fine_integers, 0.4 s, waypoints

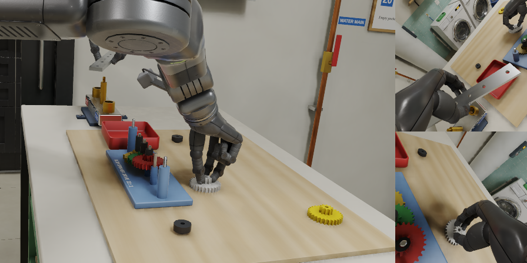R 538 -63 33, -1 0 -100, 87 49 -1, 10, tips 15 35 124, 24 59 125, 6 60 125, -10 42 56, -22 42 51. L 424 322 182, 0 0 -100, -94 35 0, 23, tips 15 -28 124, 24 -65 126, 6 -66 125, -10 -43 56, -22 -42 51. Base. Camera 194 -827 355, 37 89 -28, 93 -36 10
53836,-6336,3307,-15805,-27071,74,969,1484,3500,12407,2438,5943,12543,580,5995,12505,-1004,4220,5616,-2183,4153,5083,42404,32205,18173,17944,-25786,-4,2257,1513,-2776,12413,2385,-6505,12552,578,-6560,12460,-1044,-4321,5567,-2206,-4175,5074,0,0,0

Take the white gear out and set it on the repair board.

53824,-6334,3420,-15806,-27075,72,1584,1467,3172,12430,2456,6318,12554,578,6369,12522,-1054,4174,5675,-2138,4133,5108,42419,32215,18213,17945,-25786,8,763,1765,-4870,11722,2180,-5310,12169,611,-5662,12146,-1066,-4351,5553,-2163,-4173,5066,-3,8,-1
